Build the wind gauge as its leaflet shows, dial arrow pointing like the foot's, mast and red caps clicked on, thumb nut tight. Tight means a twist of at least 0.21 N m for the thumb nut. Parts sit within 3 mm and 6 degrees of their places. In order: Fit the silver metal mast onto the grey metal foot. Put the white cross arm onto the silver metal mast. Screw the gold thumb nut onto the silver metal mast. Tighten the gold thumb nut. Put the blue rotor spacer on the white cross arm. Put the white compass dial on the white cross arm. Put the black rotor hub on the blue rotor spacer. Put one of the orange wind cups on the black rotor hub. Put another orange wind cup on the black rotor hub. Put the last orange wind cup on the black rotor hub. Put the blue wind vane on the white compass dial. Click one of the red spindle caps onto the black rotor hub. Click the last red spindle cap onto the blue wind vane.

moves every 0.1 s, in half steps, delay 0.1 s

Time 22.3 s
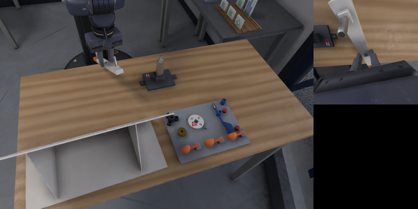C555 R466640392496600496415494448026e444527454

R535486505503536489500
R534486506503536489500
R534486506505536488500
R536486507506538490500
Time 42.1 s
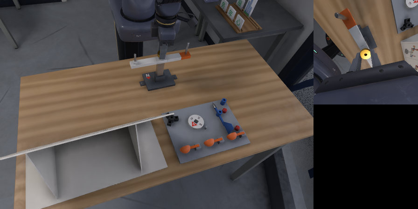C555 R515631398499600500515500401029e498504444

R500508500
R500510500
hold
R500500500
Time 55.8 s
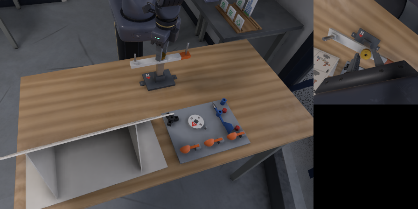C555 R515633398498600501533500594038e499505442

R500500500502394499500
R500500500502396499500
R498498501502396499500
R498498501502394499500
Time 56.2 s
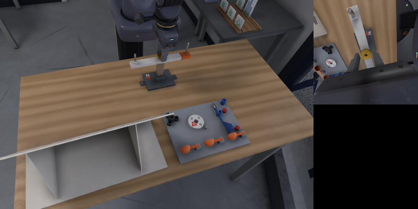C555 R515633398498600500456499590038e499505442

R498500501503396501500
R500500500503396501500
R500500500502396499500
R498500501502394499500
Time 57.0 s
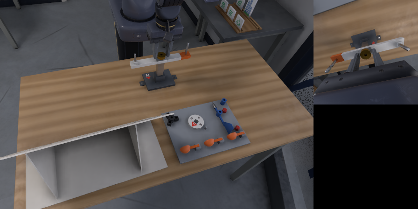C555 R515633398498600501410499456038e499505442

R498500501503396501500
R498500501503396501500
R498500501502396499500
R500500500502396499500
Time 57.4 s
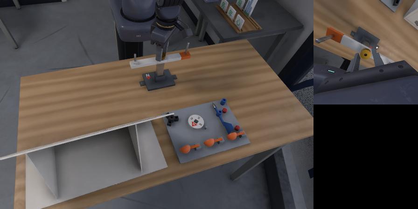C555 R515633398498600501467500406038e499505442

R499498498502394499500
R497498499503394501500
R498500501503396501500
R500500500502396499500
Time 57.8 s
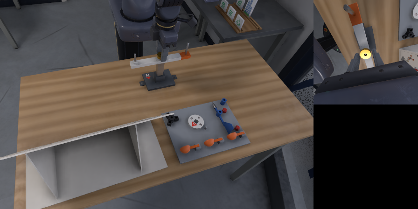C555 R515633398498600501543502410038e499505442

R500498500502394499500
R498498501502394499500
R498500501502398499500
R498500501500430500500
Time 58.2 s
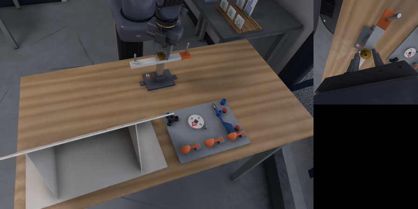C555 R515633398498600501594502466038e499505442

R498500501500470500500
hold
R500500500500500500489
hold
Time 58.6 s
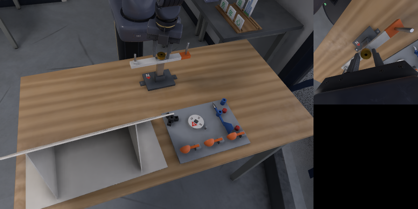C555 R515633398498600501599502488038e499505442

hold
hold
R498498501500504500500
R498498501500536500500
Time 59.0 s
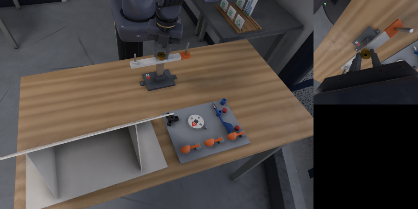C555 R515633398498600501599502488029e500505442

R498498501499578498500
R498498501497600499500
R498500501498604501500
R498500501498606501500
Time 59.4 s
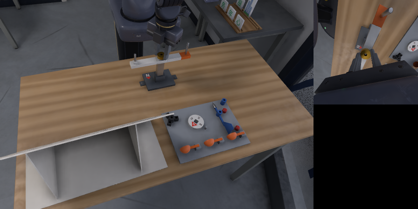C555 R515633398498600501577502436029e499505442

R498500501498606501500
R498500501498606501500
R500500500498606501500
R500500500498604501500
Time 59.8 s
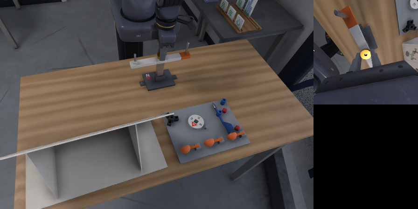C555 R515633398498600501509501400029e499505442

R500500500497604499500
R500500500497604499500
R497500499498606501500
R497500499498606501500
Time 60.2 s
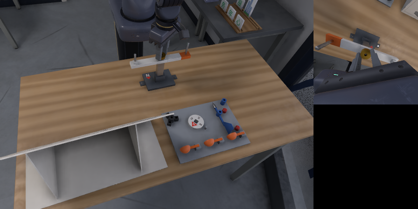C555 R515633398498600501437500423029e499505442

R499500498498606501500
R499500498496606500500
R497500499496604500500
R497500499498606501500
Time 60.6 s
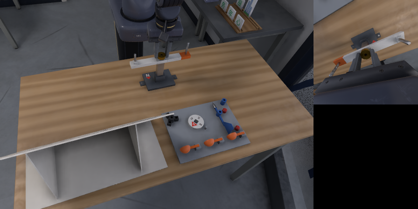C555 R515633398498600501400498490029e499505442

R497500499498606501500
R497500499497606502500
R497500499497606502500
R497500499497604499500
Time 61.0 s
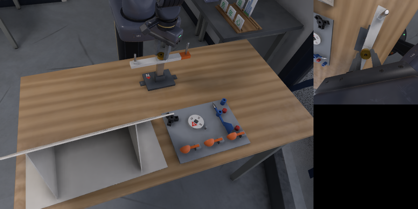C555 R515633398498600501423498564029e499505442

R497500499497604499500
R497500499498604501500
R497500499498606501500
R497500499497606502500
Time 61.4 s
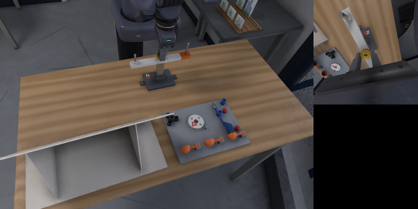C555 R515633398498600501490499599029e499505442

R497500499497606502500
R498500501498604501500
R498500501497602499500
R497500499498570501500
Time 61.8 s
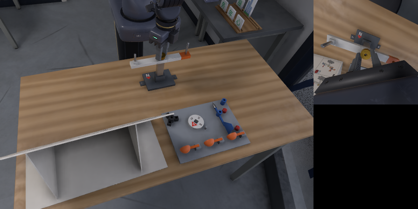C555 R515633398498600501564500577029e500505442

R497500499498528501500
hold
hold
R497500499500500500509
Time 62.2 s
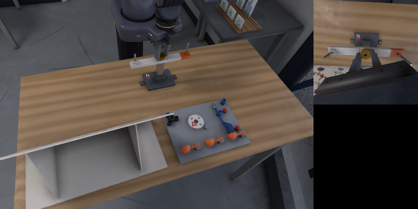C555 R515633398498600501579501561029e499505442

hold
hold
R500498500
R501498502500482500500
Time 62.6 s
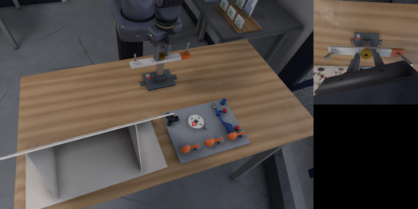C555 R514633398498600501579501561038e499505442

R500500500500442500500
R498500501500410500500
R498500501502398499500
R498498501502394499500
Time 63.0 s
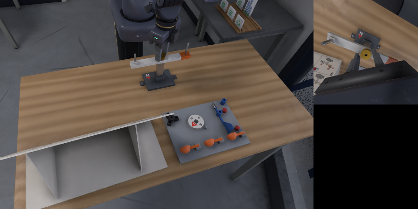C555 R515633398498600500542501591038e499505442

R500500500502394499500
R500500500502396499500
R500500500503396501500
R498498501503394501500
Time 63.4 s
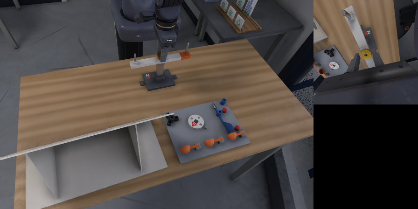C555 R515633398499600501466499594038e499505442

R498498501502394499500
R498500501502394499500
R498500501502396499500
R500500500502396499500
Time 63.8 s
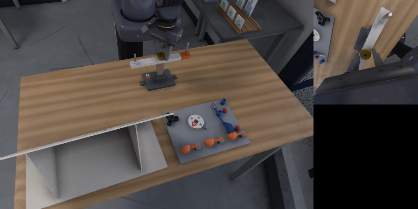C555 R515633398498600501409498542038e499505442

R500498500502394499500
R498500501502394499500
R498500501502394499500
R498500501503394501500
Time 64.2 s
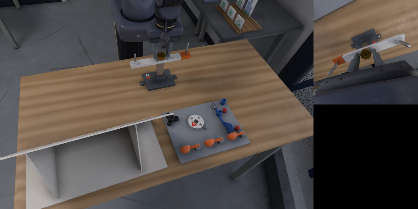C555 R515633398499600501406499465038e499505442

R500498500503396501500
R500498500502396499500
R498500501502396499500
R498500501502396499500
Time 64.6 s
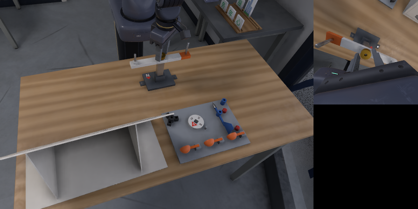C555 R515633398498600502458501409038e499505442

R498500501502396499500
R498500501502396499500
R498500501502394499500
R500498500502394499500
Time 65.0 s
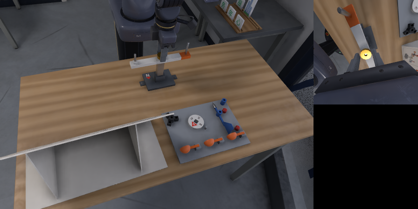C555 R515633398498600502534502406038e499505442

R499498498502394499500
R499500498502396499500
R498500501502398499500
R498500501500412500500
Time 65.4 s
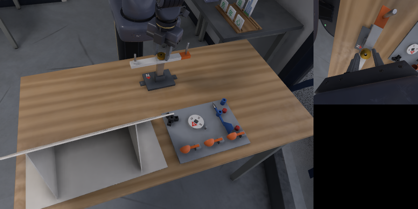C555 R515633398498600502591503458038e500505441

R498498501500452500500
R500498500500484500500
hold
R500500500500500500489
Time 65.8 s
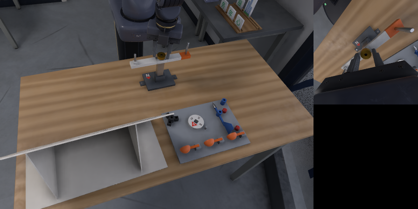C555 R515633398498600501599503488038e500505442

R498500501
hold
hold
R498500501500518500500
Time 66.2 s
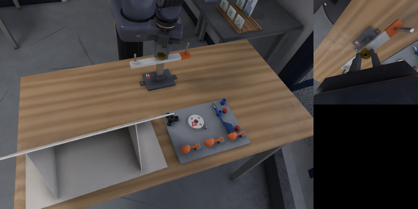C555 R515633398498600501599503488029e500505442

R498500501500558500500
R498500501498590501500
R498500501498602501500
R498500501498604501500
